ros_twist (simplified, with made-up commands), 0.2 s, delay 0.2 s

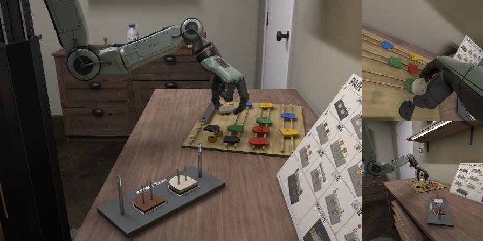R 577 144 95, 0 0 -100, 94 -34 0, 54, tips 19 18 149, 31 92 150, 8 90 150, -13 52 68. Base. Camera 737 -924 452, -27 90 -35, 96 28 -2

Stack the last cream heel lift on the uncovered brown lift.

twist: {linear: {x: -0.052, y: -0.228, z: 0.039}, angular: {x: -0.02, y: 0.00, z: 0.29}}
gripper: {position: 0.039}
thumb: {thumb_x: 0.000, thumb_y: 0.000, thumb_z: 0.000}
index: {index_x: 0.000, index_y: 0.000, index_z: 0.000}
middle: {middle_x: 0.000, middle_y: 0.000, middle_z: 0.000}
ring: {ring_x: 0.000, ring_y: 0.000, ring_z: 0.000}
cmd_vel: {linear: {x: 0.000, y: 0.000}, angular: {z: 0.00}}
